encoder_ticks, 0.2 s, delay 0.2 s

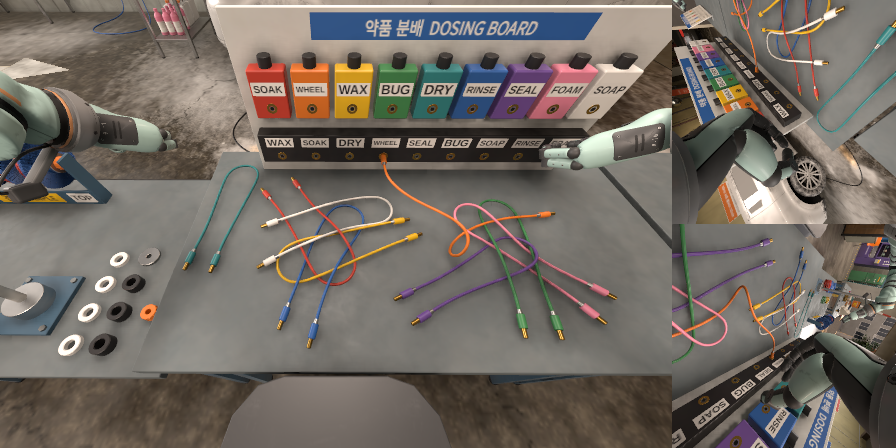R joints 18 79 18 116 128 -82 -71, 476 -344 1077, 80 -1 -59, -19 94 -27, 21, tips 13 11 105, 16 48 91, 4 42 95. L joints 72 101 -50 131 88 -58 -15, 498 301 1076, 69 42 -59, -32 91 27, 0, tips 15 -31 90, 15 -47 92, 5 -36 62. Torso joints 215. Base. Head 0 45. Camera 155 0 1327, 58 0 -81, 0 -100 0
2257,2949,2248,3366,3505,1116,1240,21,13,11,105,16,48,91,4,42,95,2866,3195,1479,3539,3045,1387,1872,0,15,-31,90,15,-47,92,5,-36,62,215,0,0,2048,2048,2560

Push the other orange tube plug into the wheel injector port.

2256,2948,2250,3363,3506,1115,1237,25,13,11,105,16,48,91,3,48,105,2866,3195,1479,3539,3045,1386,1872,0,15,-31,90,15,-48,92,5,-36,62,215,0,0,2048,2048,2560
